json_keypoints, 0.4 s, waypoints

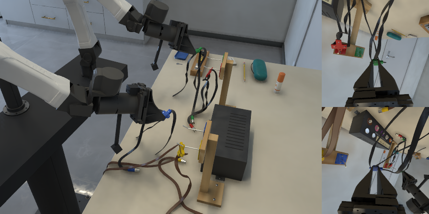R 489 53 190, 65 71 -28, -76 61 -24, 13. L 457 421 213, 82 47 -31, -56 75 -35, 13. Camera 751 -552 761, -31 71 -63, 91 41 2
{"right": {"points": [411.0, -32.0, 224.0, 501.5, 42.7, 194.1, 476.6, 62.6, 186.3]}, "left": {"points": [357.9, 364.4, 250.0, 447.7, 433.5, 207.0, 466.1, 408.8, 218.5]}}

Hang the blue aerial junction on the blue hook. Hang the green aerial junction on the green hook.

{"right": {"points": [448.2, -59.3, 243.4, 543.5, 12.8, 227.8, 527.8, 28.7, 222.1]}, "left": {"points": [389.4, 347.1, 255.5, 482.9, 412.6, 216.8, 495.7, 395.2, 225.0]}}
